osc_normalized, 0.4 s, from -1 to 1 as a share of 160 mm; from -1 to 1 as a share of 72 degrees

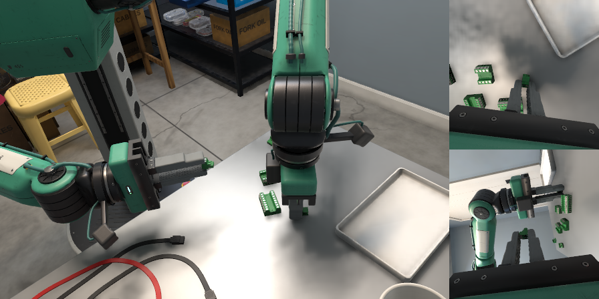R 548 423 115, -19 98 0, -1 0 -100, 14. L 562 573 13, -1 -1 -100, 100 -8 -1, 10. Camera 939 515 473, -76 -9 -64, -2 99 -12

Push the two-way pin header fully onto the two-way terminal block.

[0.000, 0.000, 0.000, 0.000, 0.000, 0.000, 0.99, -0.003, -0.013, 0.119, -0.001, -0.005, 0.035, 1.00]
